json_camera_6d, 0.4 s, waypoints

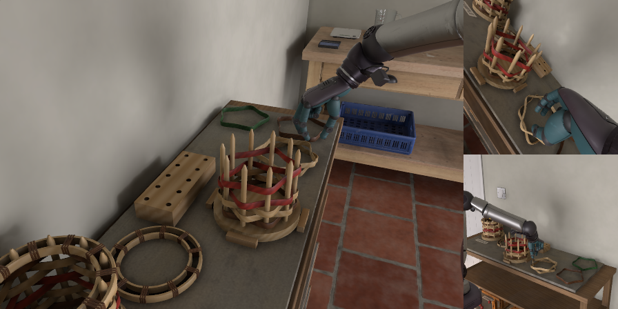R 194 -49 871, -2 85 52, -100 -1 -1, 24, tips 15 27 124, 24 66 125, 6 66 125, -10 40 66, -22 39 60. Base. Camera 525, 1 -86 -52
{"arm": {"position": [0.194, -0.049, 0.871], "rotation": [-0.002, 0.524, -0.852, -1.000, -0.015, -0.007], "gripper": 0.024, "thumb": [0.015, 0.027, 0.124], "index": [0.024, 0.066, 0.125], "middle": [0.006, 0.066, 0.125], "ring": [-0.010, 0.040, 0.066], "little": [-0.022, 0.039, 0.060]}, "base": [0.000, 0.000, 0.000]}

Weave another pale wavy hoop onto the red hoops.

{"arm": {"position": [0.208, -0.019, 0.924], "rotation": [0.077, 0.514, -0.854, -0.997, 0.033, -0.069], "gripper": 0.024, "thumb": [0.015, 0.027, 0.124], "index": [0.024, 0.067, 0.125], "middle": [0.006, 0.067, 0.125], "ring": [-0.010, 0.040, 0.066], "little": [-0.021, 0.039, 0.060]}, "base": [0.000, 0.000, 0.000]}
